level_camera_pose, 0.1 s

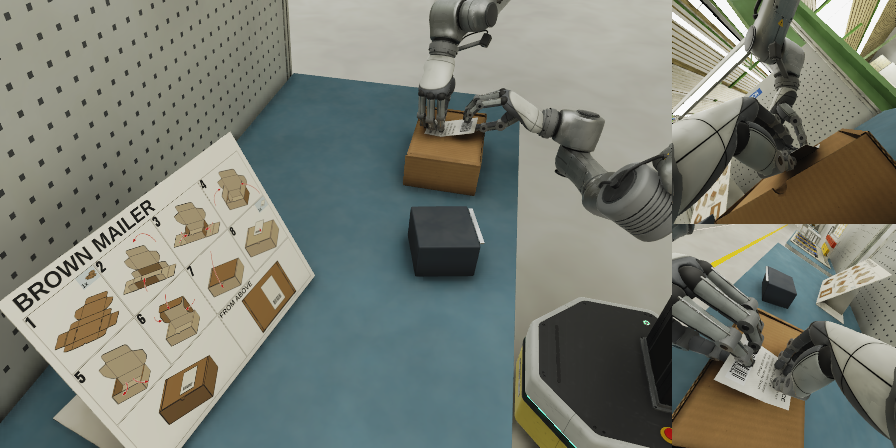R 241 594 1095, 10 100 1, -44 5 -90, 10, tips 16 37 134, 26 65 136, 7 62 134, -11 65 131. L 313 579 1078, -82 53 21, 51 85 -13, 18, tips 16 -33 135, 25 -67 136, 6 -67 135, -12 -68 131. Base. Camera 1540, 0 63 77, 100 0 0
R560648524510600501456505410010t500500500i500500500m500500500r500500500 L578645519418553521551585487018t500500500i500500500m500500500r500500500 B500500500

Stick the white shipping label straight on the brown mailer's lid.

R561650524511599502456506410017m500514506r500501500 L584643518418553521551585487019t500499500i500498500m500498501r500498500
